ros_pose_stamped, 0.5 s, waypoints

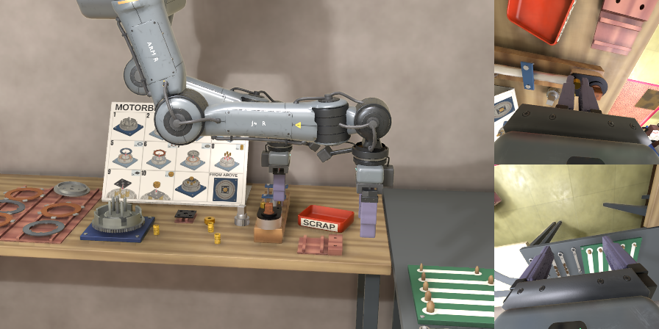R 505 -244 217, 0 0 -100, 0 100 0, 94. L 303 211 108, 0 0 -100, 0 -100 0, 14. Base. Camera 425 -1711 775, -10 95 -29, 99 11 0
right_pose: {position: {x: 0.5049, y: -0.2437, z: 0.2168}, orientation: {x: 0.000, y: -1.000, z: 0.000, w: 0.000}}
right_gripper: {position: 0.0940}
left_pose: {position: {x: 0.3031, y: 0.2114, z: 0.1079}, orientation: {x: 1.000, y: 0.000, z: 0.000, w: 0.001}}
left_gripper: {position: 0.0142}
base: {forward: 0.0000, left: 0.0000, turn_left: 0.000}

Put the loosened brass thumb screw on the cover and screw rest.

right_pose: {position: {x: 0.5050, y: -0.2434, z: 0.2169}, orientation: {x: 0.000, y: -1.000, z: 0.000, w: 0.000}}
left_pose: {position: {x: 0.3395, y: 0.1855, z: 0.1082}, orientation: {x: 0.866, y: -0.500, z: -0.002, w: 0.001}}
left_gripper: {position: 0.0002}
base: {forward: -0.0001, left: 0.0001, turn_left: 0.000}
